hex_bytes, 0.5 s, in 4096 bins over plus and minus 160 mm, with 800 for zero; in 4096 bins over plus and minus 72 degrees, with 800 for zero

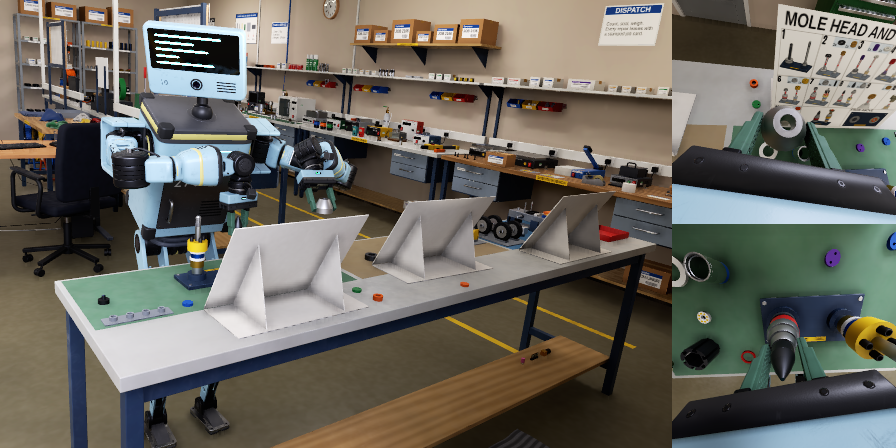R -264 470 1636, 0 100 0, -67 0 -74, 36. L -6 376 1650, 31 74 -60, -89 0 -46, 57. Base. Camera 1438, 2 25 97, 100 -9 0

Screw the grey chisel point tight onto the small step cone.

8008008008027FF5F1AB3800800800800800800919800800800
